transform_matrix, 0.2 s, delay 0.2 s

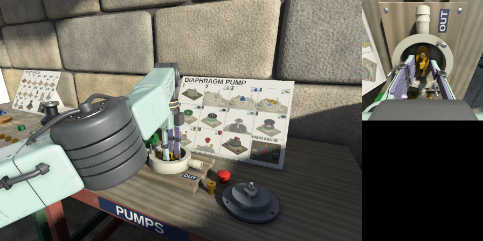R 823 -111 59, 0 0 -100, -100 -4 0, 36. Base. Camera 322 -442 372, 82 47 -33, 49 -87 -1
matrix: 0.045 -0.999 -0.001 0.823 -0.999 -0.045 -0.001 -0.111 0.001 0.001 -1.000 0.059; gripper: 0.036
base: 0.000 0.000 0.000

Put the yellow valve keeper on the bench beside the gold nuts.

matrix: 0.044 -0.999 0.000 0.824 -0.999 -0.044 -0.001 -0.111 0.001 0.000 -1.000 0.059; gripper: 0.010
